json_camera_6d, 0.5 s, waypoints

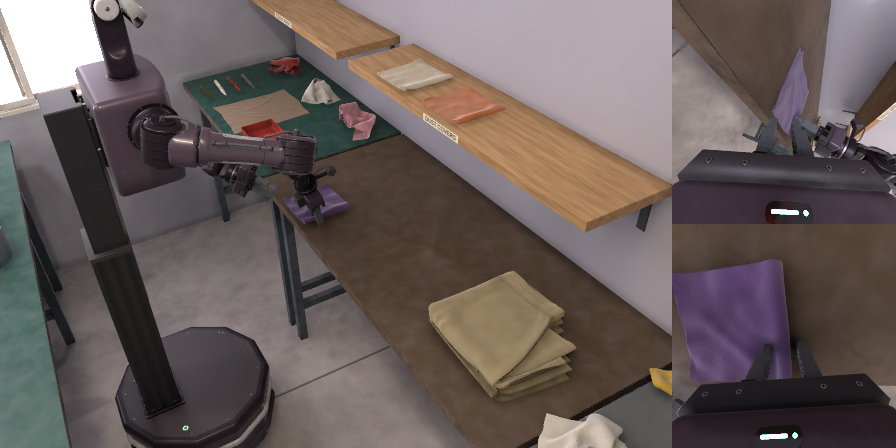R -60 -25 1994, 22 67 71, 47 56 -68, 36. L -209 -106 2079, 91 42 2, 33 -69 -64, 20. Base. Camera 1176, -7 -80 -59
{"right": {"position": [-0.060, -0.025, 1.994], "rotation": [0.854, -0.482, 0.196, 0.473, 0.563, -0.678], "gripper": 0.036}, "left": {"position": [-0.209, -0.106, 2.079], "rotation": [0.260, -0.586, 0.767, 0.333, -0.692, -0.641], "gripper": 0.020}, "base": [0.000, 0.000, 0.000]}

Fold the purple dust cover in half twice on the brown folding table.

{"right": {"position": [-0.060, -0.024, 1.994], "rotation": [0.854, -0.481, 0.197, 0.473, 0.562, -0.679], "gripper": 0.031}, "left": {"position": [-0.209, -0.106, 2.079], "rotation": [0.260, -0.586, 0.767, 0.332, -0.692, -0.641], "gripper": 0.020}, "base": [0.000, 0.000, 0.000]}
